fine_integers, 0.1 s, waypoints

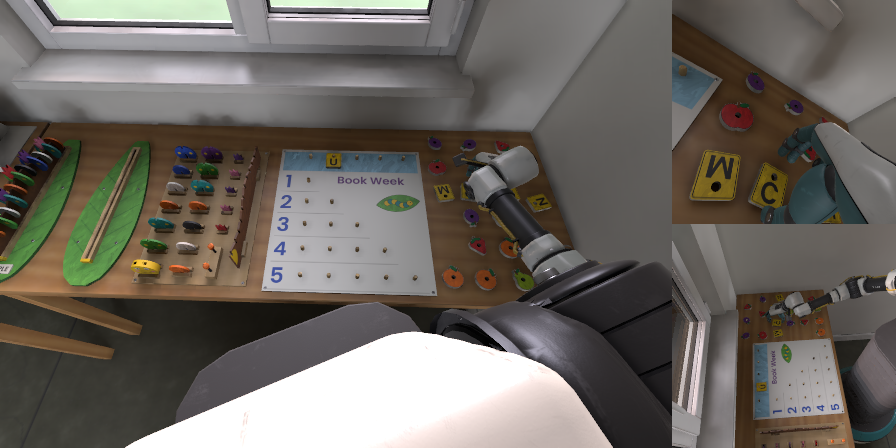R 403 -565 803, 0 0 -100, 81 -59 0, 61, tips 15 9 124, 24 84 125, 7 84 125, -10 40 66, -22 39 60. Base. Camera 55 -30 1497, 46 -18 -87, -36 -93 0
40346,-56543,80272,27959,14290,63,6052,1470,870,12441,2410,8413,12537,656,8431,12526,-965,4037,6597,-2150,3943,5974,0,0,0

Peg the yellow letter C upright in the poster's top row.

39982,-56958,80015,27955,14262,36,6010,1477,859,12447,2413,8423,12539,652,8449,12538,-966,4038,6602,-2155,3952,5954,-35,13,-2
